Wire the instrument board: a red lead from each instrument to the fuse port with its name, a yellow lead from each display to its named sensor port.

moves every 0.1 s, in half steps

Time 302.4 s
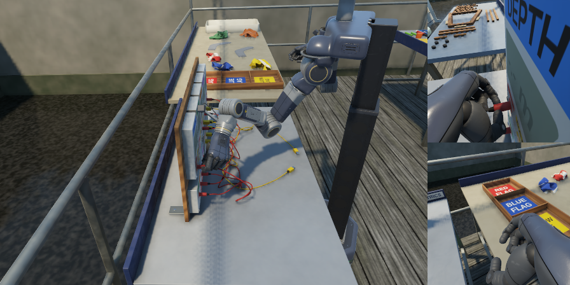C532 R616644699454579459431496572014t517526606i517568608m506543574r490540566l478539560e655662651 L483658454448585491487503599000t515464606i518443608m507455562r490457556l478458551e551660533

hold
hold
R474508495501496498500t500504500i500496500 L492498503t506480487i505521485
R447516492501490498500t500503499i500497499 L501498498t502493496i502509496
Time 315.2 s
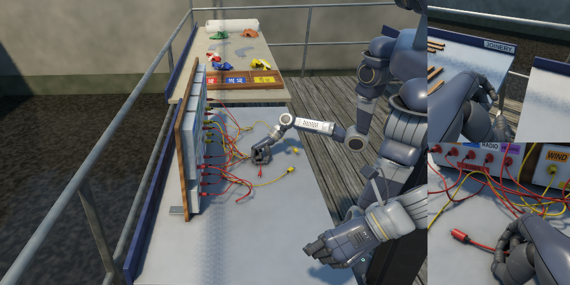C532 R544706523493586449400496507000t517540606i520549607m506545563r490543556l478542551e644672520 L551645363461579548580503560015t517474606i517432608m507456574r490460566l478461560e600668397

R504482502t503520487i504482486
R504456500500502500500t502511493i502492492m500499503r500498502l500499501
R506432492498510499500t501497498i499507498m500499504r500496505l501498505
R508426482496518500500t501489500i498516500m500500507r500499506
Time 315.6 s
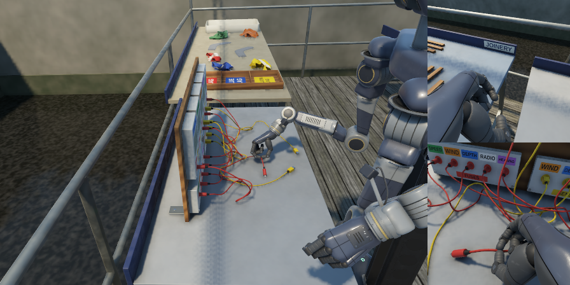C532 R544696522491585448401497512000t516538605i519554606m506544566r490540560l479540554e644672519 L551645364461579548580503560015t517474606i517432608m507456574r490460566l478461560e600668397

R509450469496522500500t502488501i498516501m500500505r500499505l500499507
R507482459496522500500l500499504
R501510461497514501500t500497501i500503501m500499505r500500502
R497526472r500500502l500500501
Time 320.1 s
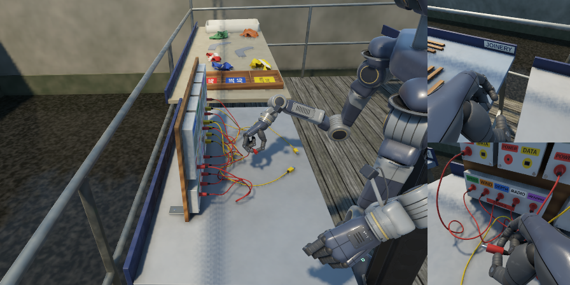C532 R533675505502584446400497492002t517534607i519557608m506544564r490541557l479541552e630667536 L551645363461579548580503560015t517474606i517432608m507456574r490460566l478461560e600668397

R440418494499536502500m500501498r500501499l500501499
R446430490498538499500
R455442483498538499500
R463452480499538502500r499501499l500500499
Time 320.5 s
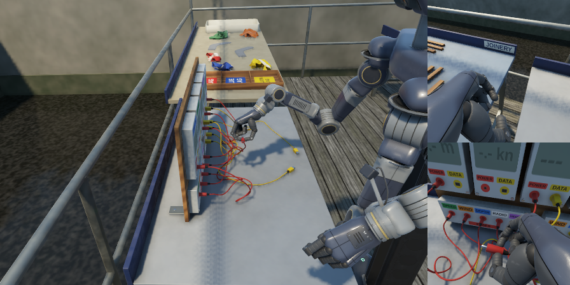C532 R521661502487584448402497520002t517534607i519557608m506545562r490542557l478542551e618662540 L551645364461579548580503560015t517474606i517432608m507456574r490460566l478461560e600668397

R472466475501540503500
R478478469500540500500
R484486465500538500500
R490492467500538500500t500508495i501490494r500501500
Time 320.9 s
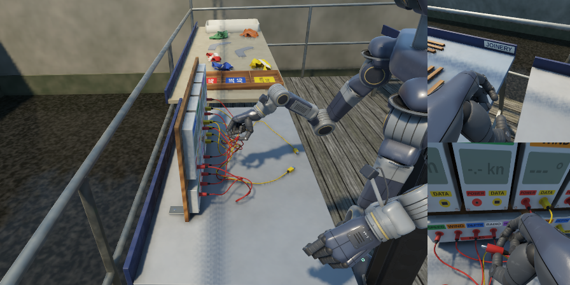C532 R515656496472584454412497547002t517534607i519557608m506545562r490542556l478542551e611660537 L551645363461579548580503560015t517474606i517432608m507456574r490460566l478461560e600668397

R494494469500538500500t500508496i501491495
R497494472500538500500i502490495
R499494478500538500500t500507496i502491495
R502494481500538500500
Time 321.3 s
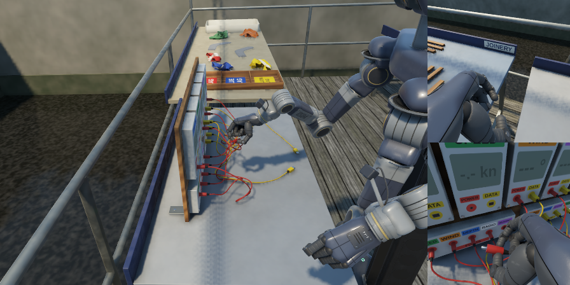C532 R514655490460584464429497570002t516534606i519557608m506545562r490543556l478542551e605659530 L551645363461579548580503560015t517474606i517432608m507456574r490460566l478461560e600668397

R503492482500538500500e465484476
R506492485500538500500t501508496i501490494
R507492490500536500500t501507497i501491495
R508492491500536500500
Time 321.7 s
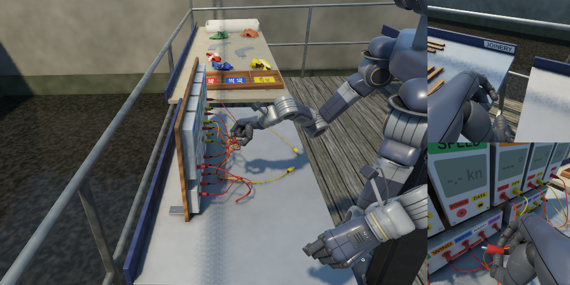C532 R514654488451584476452497587002t516534606i518557608m506545562r490543556l478542551e598656524 L551645363461579548580503560015t517474606i517432608m507456574r490460566l478461560e600668397

R508492492501538498500t501507496
R508492492501538498500
R509492495500538500500t501509495i502489493
R508492497500538500500t501507496i502491494
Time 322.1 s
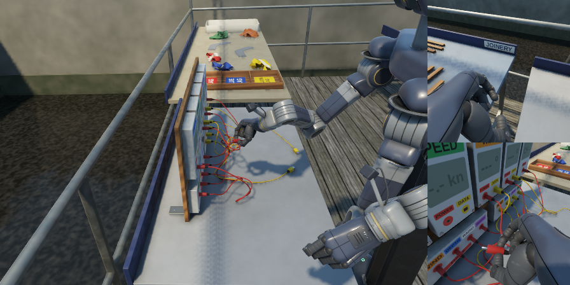C532 R515652487447584491479497598002t516534606i518557608m506545562r490543556l478542551e592651516 L551645363461579548580503560015t517474606i517432608m507456574r490460566l478461560e600668397

R505492498500536500500
R500494500500536500500i502491495e490486441
R480502502501536498500e494484428
R458510502501534498500t501508496i502490495
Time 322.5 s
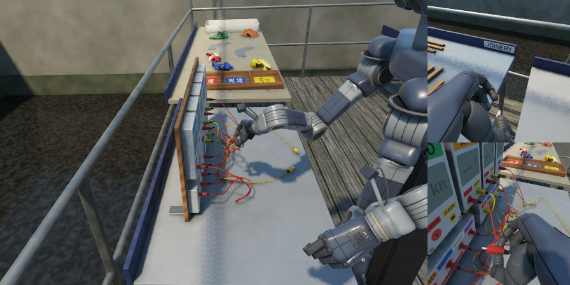C532 R512652487447585506506497600002t516534606i519557608m506545562r490543556l478542551e589647504 L551645363461579548580503560015t517474606i517432608m507456574r490460566l478461560e600668397

R436518503500522500500
R421524506500510500500t501510495i501489493
R430524505t502511494i501487492
R451516503t502513493i503486491
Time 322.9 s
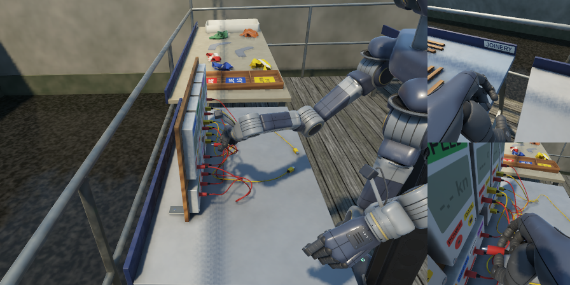C532 R497657487448585511514496599001t515534606i519556608m506545562r490543556l478542551e583637497 L551645363461579548580503560015t517474606i517432608m507456574r490460566l478461560e600668397

R475508502t503515492i503484490
Rt503516490i502484489
R501498503499500502500t503515491i502485490
Rt503510494i501489494m500501500r500500499
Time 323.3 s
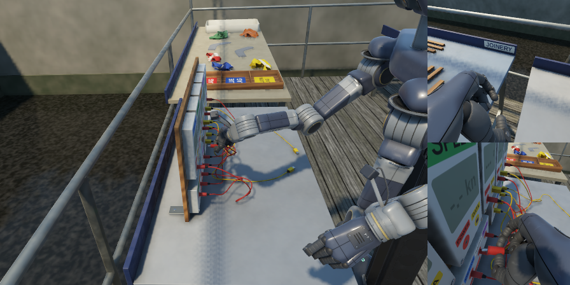C532 R494658488448585510514497599001t514534606i520556608m506545562r490543556l478542551e581634496 L551645363461579548580503560015t517474606i517432608m507456574r490460566l478461560e600668397

Rt502507496i500492496
Rt503507496
R492500503500504500500
R482500506500510500500t502507496i502491495
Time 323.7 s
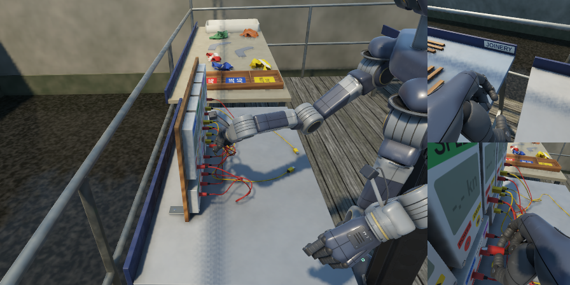C532 R493658488448585512516496599002t515534606i518557608m506546562r490543555l478542550e581633495 L551645363461579548580503560015t517474606i517432608m507456574r490460566l478461560e600668397

R476498505498514499500
R479498504498514499500
R483498504t502508496i502490495
R488498503t502510494i502489493
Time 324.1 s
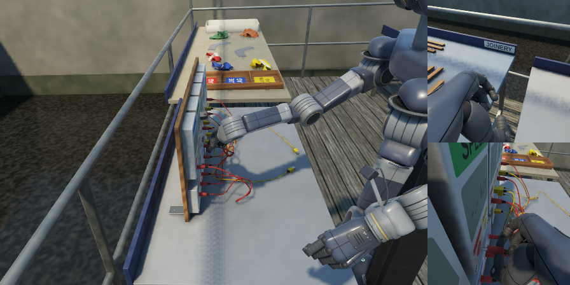C532 R488658489449585515523497597002t515534606i520557608m506546562r490543555l478542550e577622490 L551645363461579548580503560015t517474606i517432608m507456574r490460566l478461560e600668397

R489498504t501507496i500491495
R490498502i499492496
R493496501t503507496
Rt504509495i502488493
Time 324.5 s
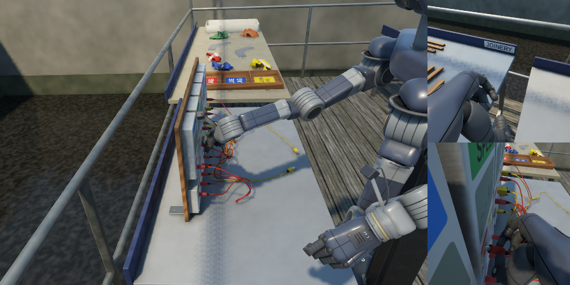C532 R485658489449585515523497597001t514535606i520557609m506546562r490543555l478542550e576615487 L551645363461579548580503560015t517474606i517432608m507456574r490460566l478461560e600668397

R503498503500502500500t504510495i502487492
Rt503506497i499491494
R506498502i498493496
Ri501491494
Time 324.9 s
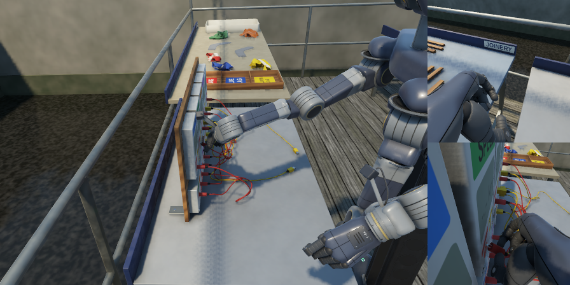C532 R485658489449585515524497597001t515535606i519557609m506546562r490543555l478542550e576614486 L551645363461579548580503560015t517474606i517432608m507456574r490460566l478461560e600668397

Ri502490494
hold
hold
hold
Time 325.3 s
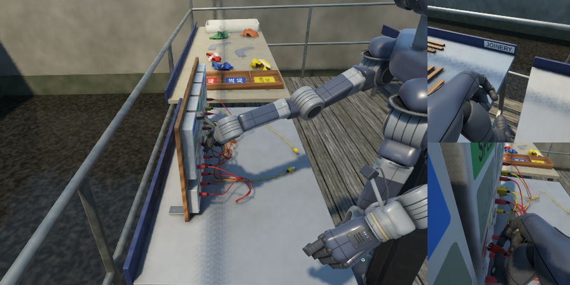C532 R485658489449585515524497597001t515535605i520557609m506546562r490543555l478542550e576614486 L551645363461579548580503560015t517474606i517432608m507456574r490460566l478461560e600668397

hold
hold
R510498502
R519498502
R516500503
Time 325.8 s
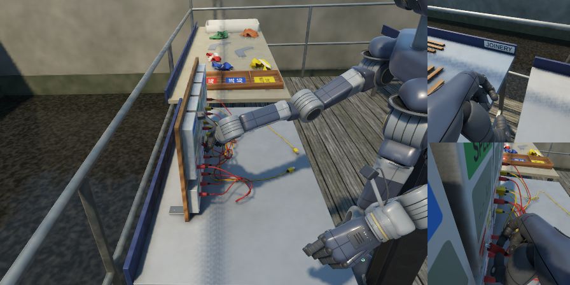C532 R487658489449585515524497597002t515535606i520557609m506546562r490543555l478542550e576618488 L551645363461579548580503560015t517474606i517432608m507456574r490460566l478461560e600668397

Rt502505498
hold
hold
hold
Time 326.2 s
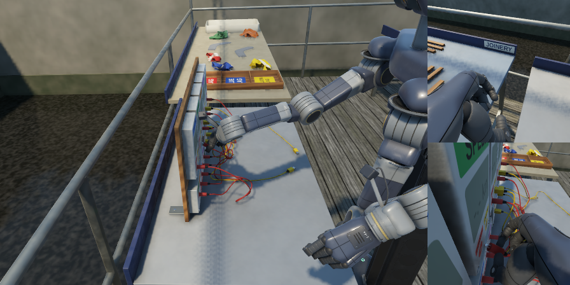C532 R487659489450585515524497597002t516534606i520557609m506546562r490543555l478542550e577619489 L551645363461579548580503560015t517474606i517432608m507456574r490460566l478461560e600668397

R502508501
R501518498
R499514497
R497502501
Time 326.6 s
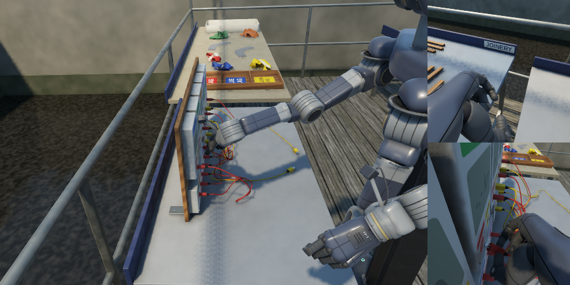C532 R487661488450585515524497597002t516534606i520557609m506546562r490543555l478542550e576617487 L551645363461579548580503560015t517474606i517432608m507456574r490460566l478461560e600668397

R498498504
R500498504
R501498503499498502500
hold
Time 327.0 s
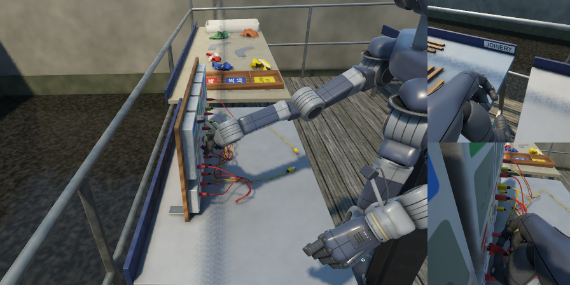C532 R485661488449585515524497597002t516534606i520557609m506546562r490543555l478542550e576615486 L551645363461579548580503560015t517474606i517432608m507456574r490460566l478461560e600668397

hold
hold
R506494502
R506492502
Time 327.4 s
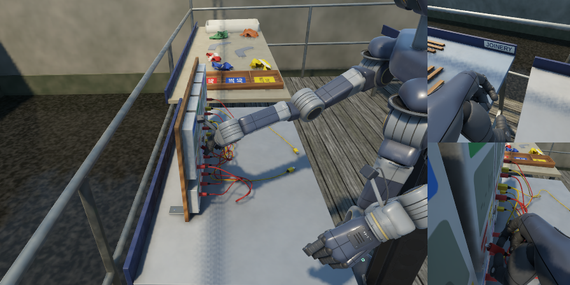C532 R486661488449585515523497597002t516534606i520557609m506546562r490543555l478542550e576615486 L551645363461579548580503560015t517474606i517432608m507456574r490460566l478461560e600668397

R506490502500502500500
R506486502t501506497i501489493
R506484501500500500500t501508497i501488492
R504484502t502510495i502486490
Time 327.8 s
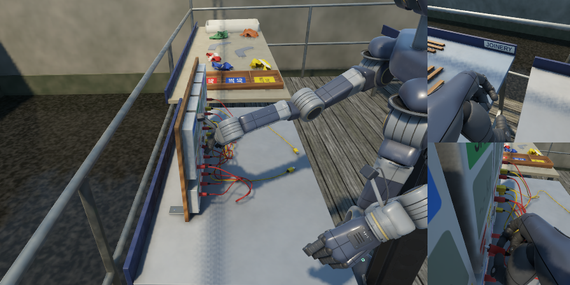C532 R486659488449585515524497597002t515534606i520557609m506546562r490543555l478542550e576615487 L551645363461579548580503560015t517474606i517432608m507456574r490460566l478461560e600668397

R504486502t503512494i502485490
R502486501t504514493
R501490503t505515492i502483488
R501494503t503511495i503486490
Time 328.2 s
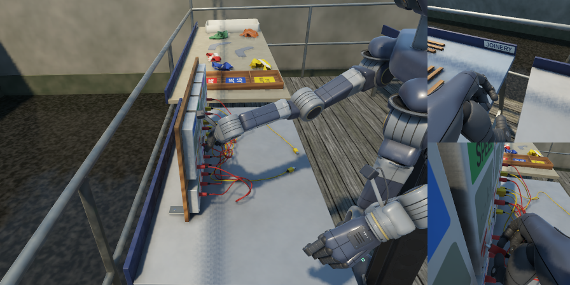C532 R486657488449585515524497597002t515534606i518556609m506546562r490543555l478542550e576615487 L551645363461579548580503560015t517474606i517432608m507456574r490460566l478461560e600668397

Rt503512494i503485489
Rt503514493i503484488
Rt503515492i503482487
hold
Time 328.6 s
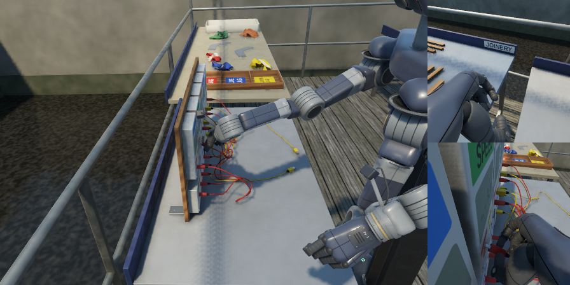C532 R486657488449585515524497597001t514535606i519556609m506546562r490543555l478542550e576614486 L551645363461579548580503560015t517474606i517432608m507456574r490460566l478461560e600668397

Rt504515492
R508498501
R516498503498498499500
R517502505499492493500t503513493i503484488
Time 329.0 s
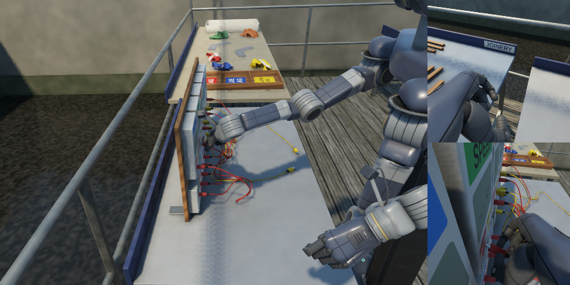C532 R487657488449585515523497597001t515534606i519556609m506546562r490543555l478542550e576618488 L551645363461579548580503560015t517474606i517432608m507456574r490460566l478461560e600668397

R513506506500486489500t503509496i502488491
R509508504498482488500t502505498i501490493
R507508503498482488500
R504504502499490491500i502490493
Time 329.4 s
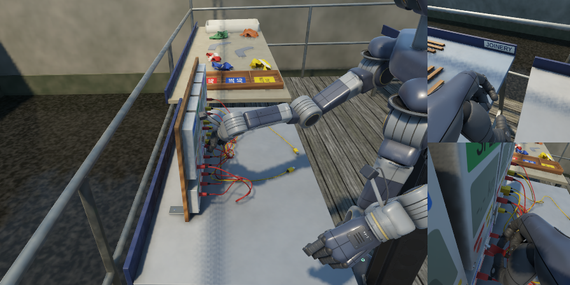C532 R489659488455589508511497599002t515534606i518557609m506546562r490543555l478542550e577625493 L551645363461579548580503560015t517474606i517432608m507456574r490460566l478461560e600668397

hold
hold
hold
hold
hold
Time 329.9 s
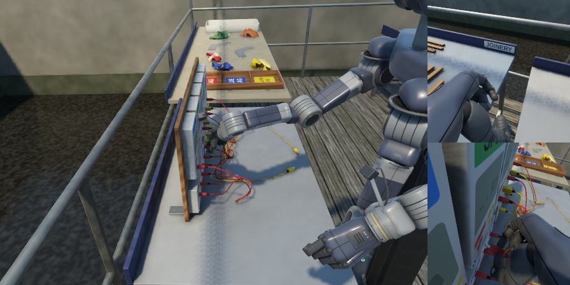C532 R488659488457590508510496599002t515534606i518557609m506546562r490543555l478542550e577624492 L551645363461579548580503560015t517474606i517432608m507456574r490460566l478461560e600668397

R506498502
R505498504
hold
hold
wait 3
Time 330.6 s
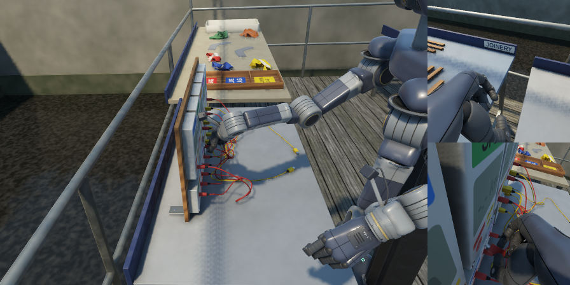C532 R489659489457590508510496599002t515534607i518557608m506546562r490543555l478542550e577625493 L551645363461579548580503560015t517474606i517432608m507456574r490460566l478461560e600668397

R500498500500494504500
R498498499499488506500
R496498500
R495496502
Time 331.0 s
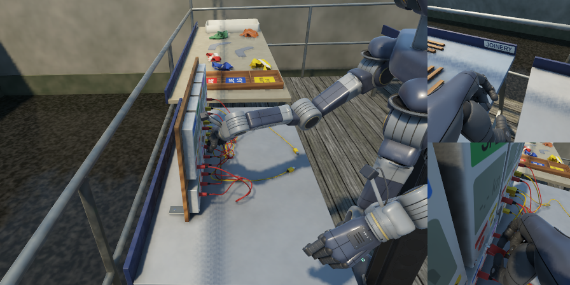C532 R487659488454589505505497600002t515534607i518557608m506546562r490543555l478542550e578628494 L551645363461579548580503560015t517474606i517432608m507456574r490460566l478461560e600668397

R495496502
R496498500
R497498501
R499498502
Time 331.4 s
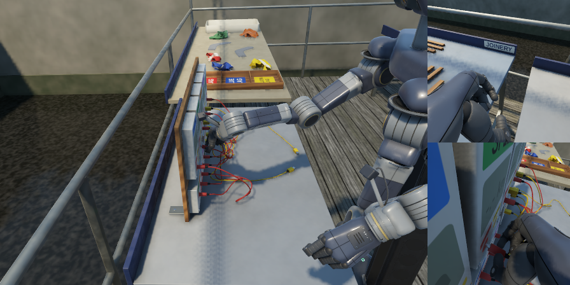C532 R486659488454589505505497600002t515534607i518557608m506546562r490543555l478542550e577626494 L551645363461579548580503560015t517474606i517432608m507456574r490460566l478461560e600668397

Rt500507497i502489493
Rt501509496i503487491
Rt501511495i503486490
Rt502512494i504485489
